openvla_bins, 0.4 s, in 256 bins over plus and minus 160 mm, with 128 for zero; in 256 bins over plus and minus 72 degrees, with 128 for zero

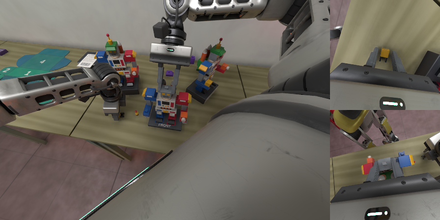R 6 -65 354, -12 93 34, -98 -16 9, 33. L -214 17 501, -20 56 81, -13 -83 54, 37. Base. Head -36 57. Camera 452, 0 -54 -84

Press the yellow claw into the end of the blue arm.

128 133 136 128 128 128 53 128 130 131 128 128 128 0 128 128 128 128 128
